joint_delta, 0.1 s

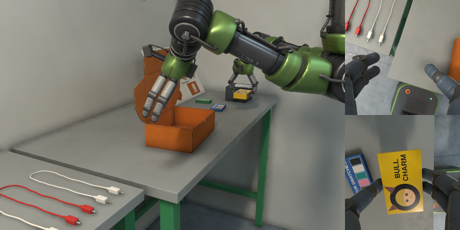R joints 27 -8 110 12 -63 148, 445 -404 91, 0 -16 -99, -100 -1 0, 53, tips 0 -35 145, 12 34 147, -12 35 147. L joints 36 -11 128 50 -105 77, 426 339 195, 42 8 -90, 24 -97 3, 69, tips 0 44 145, 12 -43 147, -12 -43 147. Torso joints 710. Base. Camera 39 954 387, 47 -84 -28, -87 -49 -1

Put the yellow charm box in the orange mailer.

R446502583511403491485t500509498i500491499m500492499 L500500500500500500501t500501500i500500500m500500500 B500500500
